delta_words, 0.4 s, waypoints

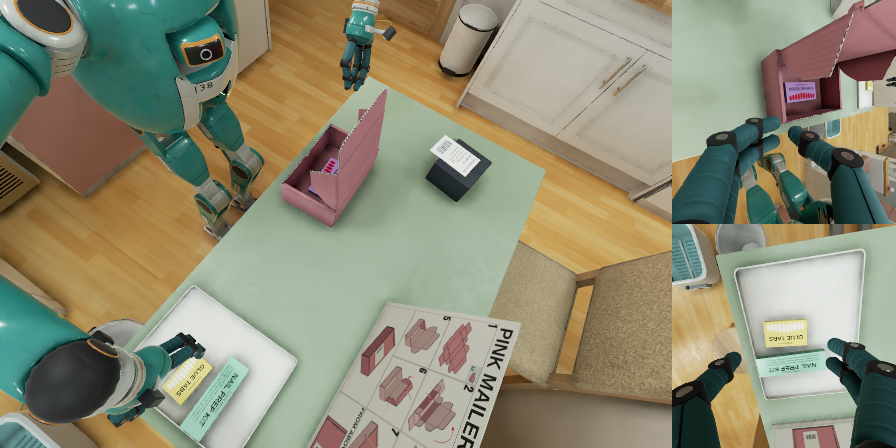R -215 604 -5, 0 100 0, 61 0 79, 95, tips 0 -57 146, 12 55 147, -12 55 147. L 95 552 650, -10 78 -61, -55 -56 -62, 8, tips 0 13 146, 12 -12 146, -12 -12 146. Base. Camera 717, 9 90 43, 99 -10 0

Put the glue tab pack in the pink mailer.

R right 2 down 48 near 2 tipaway 0 close 5t500505500i500498500m500497500 L right 0 open 1t500500500i500499500m500500501 B500500500
